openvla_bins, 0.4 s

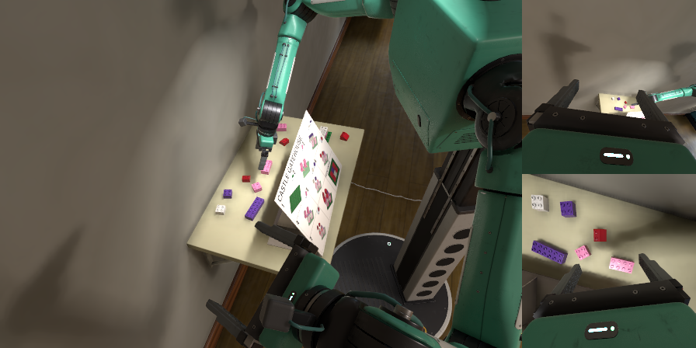R -5 -69 1348, -19 70 69, -10 -71 70, 110. L -26 126 466, -67 -21 72, 53 -81 25, 110. Base. Camera 1065, -8 -66 -75

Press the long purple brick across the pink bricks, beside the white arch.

119 187 87 135 174 159 254 128 128 128 128 128 128 255 128 128 128
